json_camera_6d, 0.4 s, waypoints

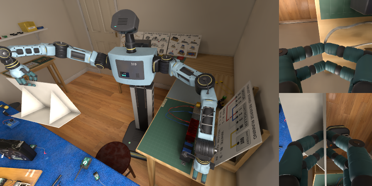R -671 -58 817, 12 66 74, 27 -74 62, 0, tips 19 -6 130, 19 6 130, -19 6 130, -19 -6 130. L 308 403 653, 19 82 54, 54 -55 64, 0, tips 19 4 110, 19 -7 109, -19 -5 111, -19 5 111. Base. Camera 800, -8 -78 -62
{"right": {"position": [-0.671, -0.058, 0.817], "rotation": [-0.956, -0.122, 0.268, 0.268, -0.738, 0.619], "gripper": 0.000, "thumb": [0.019, -0.006, 0.130], "index": [0.019, 0.006, 0.130], "middle": [-0.019, 0.006, 0.130], "ring": [-0.019, -0.006, 0.130]}, "left": {"position": [0.308, 0.403, 0.653], "rotation": [-0.819, -0.171, 0.548, 0.540, -0.550, 0.637], "gripper": 0.000, "thumb": [0.019, 0.004, 0.110], "index": [0.019, -0.007, 0.109], "middle": [-0.019, -0.005, 0.111], "ring": [-0.019, 0.005, 0.111]}, "base": [0.000, 0.000, 0.000]}

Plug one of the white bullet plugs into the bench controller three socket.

{"right": {"position": [-0.671, -0.058, 0.816], "rotation": [-0.956, -0.122, 0.268, 0.268, -0.738, 0.620], "gripper": 0.000, "thumb": [0.019, 0.020, 0.114], "index": [0.019, -0.035, 0.090], "middle": [-0.019, -0.036, 0.087], "ring": [-0.019, 0.034, 0.092]}, "left": {"position": [0.287, 0.311, 0.574], "rotation": [-0.821, -0.183, 0.540, 0.540, -0.557, 0.632], "gripper": 0.000, "thumb": [0.019, -0.003, 0.104], "index": [0.019, 0.004, 0.101], "middle": [-0.019, 0.007, 0.101], "ring": [-0.019, -0.007, 0.101]}, "base": [0.000, 0.000, 0.000]}
